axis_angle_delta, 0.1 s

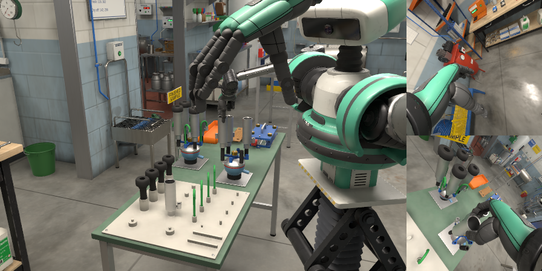R 223 -645 304, 1 -1 -100, -6 -100 1, 35, tips 16 21 124, 25 71 125, 6 71 125, -10 43 56, -22 42 51. L 382 458 669, 0 1 -100, -100 0 0, 96, tips 15 12 123, 21 -106 124, 4 -106 125, -13 -107 122, -28 -104 102. Base. Camera 486 902 780, -11 -94 -34, -99 11 -1

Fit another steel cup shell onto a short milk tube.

right position: -0.1 0.0 -0.2; rotation: -0.19 -0.98 -0.05 0.6; gripper: 2.0; thumb: 0.3 2.9 -0.9; index: -0.3 -1.5 -0.4; middle: 0.0 -1.4 -0.5; ring: 0.0 0.1 0.0; little: 0.1 -0.1 0.1
left position: 0.0 0.1 0.0
base: 0.0 0.0 0.0
